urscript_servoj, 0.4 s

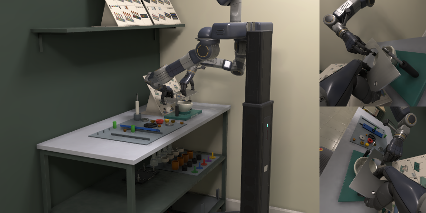R joints 51 59 -72 72 81 -84 -62, 512 -252 138, -6 -14 -99, 23 96 -15, 48, tips 15 13 124, 23 80 125, 6 73 124, -10 41 57, -22 41 51. L joints 4 62 -75 37 116 -57 -97, 572 -92 102, 14 -29 -95, 23 94 -26, 31, tips 16 -13 124, 17 -75 124, 6 -44 65, -9 -41 57, -21 -41 52. Torso joints 708. Base. Camera -1113 2171 644, 60 -77 -20, -79 -61 -1
servoj([0.8964, 1.0381, -1.2539, 1.2592, 1.4102, -1.4584, -1.0820]) # right
rq_move(126) # right
set_thumb([0.015, 0.013, 0.124]) # right
set_index([0.023, 0.080, 0.125]) # right
set_middle([0.006, 0.073, 0.124]) # right
set_ring([-0.010, 0.041, 0.057]) # right
set_little([-0.022, 0.041, 0.051]) # right
servoj([0.0663, 1.0904, -1.3104, 0.6393, 2.0311, -1.0005, -1.6884]) # left
rq_move(173) # left
set_thumb([0.016, -0.013, 0.124]) # left
set_index([0.017, -0.075, 0.124]) # left
set_middle([0.006, -0.044, 0.065]) # left
set_ring([-0.009, -0.041, 0.057]) # left
set_little([-0.021, -0.041, 0.052]) # left
set_torso([0.708])
set_base([0.000, 0.000, 0.0000])

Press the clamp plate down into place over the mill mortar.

servoj([0.9489, 0.9954, -1.2293, 1.2986, 1.4370, -1.4330, -1.1514]) # right
rq_move(169) # right
set_thumb([0.016, 0.043, 0.118]) # right
set_index([0.022, 0.063, 0.122]) # right
set_middle([0.006, 0.067, 0.122]) # right
set_ring([-0.011, 0.042, 0.056]) # right
set_little([-0.022, 0.042, 0.051]) # right
servoj([0.0745, 1.1526, -1.3714, 0.7116, 1.9577, -0.9907, -1.5457]) # left
rq_move(213) # left
set_thumb([0.018, -0.046, 0.117]) # left
set_index([0.019, -0.047, 0.117]) # left
set_middle([0.006, -0.045, 0.063]) # left
set_ring([-0.010, -0.043, 0.056]) # left
set_little([-0.021, -0.042, 0.051]) # left
set_base([0.000, 0.000, -0.0001])
